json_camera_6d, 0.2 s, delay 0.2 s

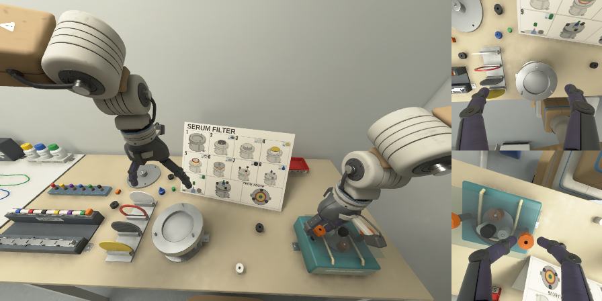R 257 216 411, 0 78 63, -98 12 -15, 34, tips 0 -25 146, 0 25 147. L -175 88 407, 0 78 63, 100 3 -3, 126, tips 0 75 146, 0 -74 147. Base. Camera 554, 0 -78 -63
{"right": {"position": [0.257, 0.216, 0.411], "rotation": [0.191, 0.617, -0.763, -0.982, 0.119, -0.149], "gripper": 0.034, "thumb": [0.000, -0.025, 0.146], "index": [0.000, 0.025, 0.147]}, "left": {"position": [-0.175, 0.088, 0.407], "rotation": [0.045, -0.625, 0.779, 0.999, 0.028, -0.034], "gripper": 0.126, "thumb": [0.000, 0.075, 0.146], "index": [0.000, -0.074, 0.147]}, "base": [0.000, 0.000, 0.000]}

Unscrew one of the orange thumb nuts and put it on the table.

{"right": {"position": [0.258, 0.216, 0.412], "rotation": [0.082, 0.626, -0.775, -0.997, 0.050, -0.065], "gripper": 0.020, "thumb": [0.000, -0.019, 0.145], "index": [0.000, 0.015, 0.146]}, "left": {"position": [-0.175, 0.088, 0.407], "rotation": [0.045, -0.626, 0.778, 0.999, 0.028, -0.035], "gripper": 0.126, "thumb": [0.000, 0.075, 0.146], "index": [0.000, -0.074, 0.147]}, "base": [0.000, 0.000, 0.000]}
